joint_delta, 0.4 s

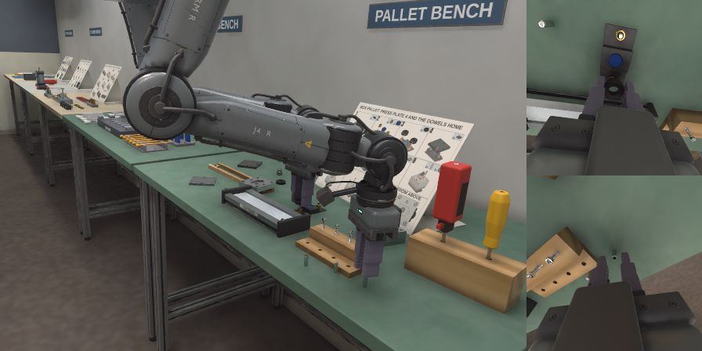R joints -26 -12 20 111 8 -82 -7, 240 -333 45, 0 0 -100, -40 -92 0, 22. L joints 3 -3 -37 81 7 -85 30, 370 0 42, 0 0 -100, -2 -100 0, 30. Torso joints 624. Base. Camera -308 -756 408, 56 77 -29, 81 -58 4

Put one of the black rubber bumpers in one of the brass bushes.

L500499508486499514499470 B500500500
